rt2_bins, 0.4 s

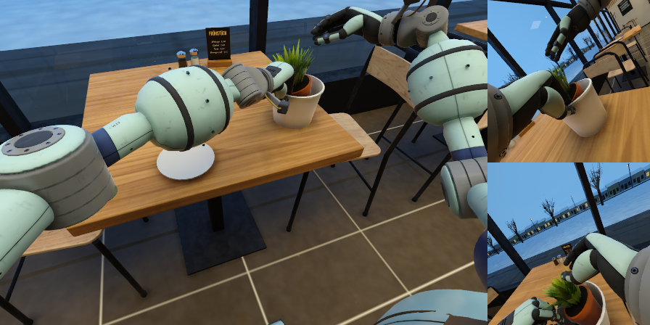R 668 -420 235, 35 83 -44, 94 -28 21, 14, tips 15 33 125, 21 62 125, 4 61 126, -13 62 122. L 638 -335 108, 33 -43 -84, -51 67 -54, 0, tips 16 -39 124, 17 -55 126, 6 -45 63, -11 -43 55. Camera 124 -28 442, 67 -25 -70, -34 -94 0

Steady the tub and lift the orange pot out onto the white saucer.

0 119 109 81 111 131 129 130 128 117 128 128 139 128 128 139 128 128 139 128 128 128 128 128 128 128 253 128 128 128 128 128 128 128 128 128 128 128 128
